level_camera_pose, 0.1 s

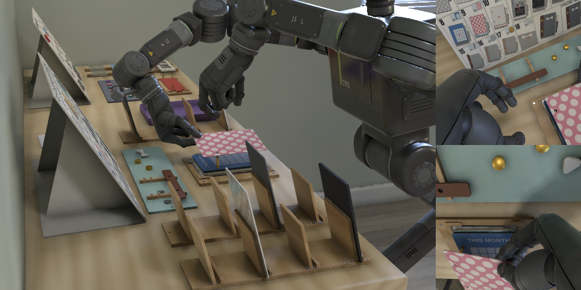R -52 467 1390, 90 23 -37, -16 97 21, 0, tips 16 41 124, 24 51 125, 7 51 125, -10 42 56, -22 42 51. L 14 346 1231, 18 89 41, 90 -31 29, 34, tips 15 -22 124, 24 -71 125, 6 -71 126, -10 -40 66, -21 -39 60. Base. Camera 531, 0 33 94, 100 0 0
R487617597590523463484597521000t500500500i500500500m500500500r500500500l500500500 L504587558518589541590469529034t500500500i500500500m500500500r500500500l500500500 B500500500

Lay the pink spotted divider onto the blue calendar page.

Rt505535479i493481490m498482489l501500500 L504586558
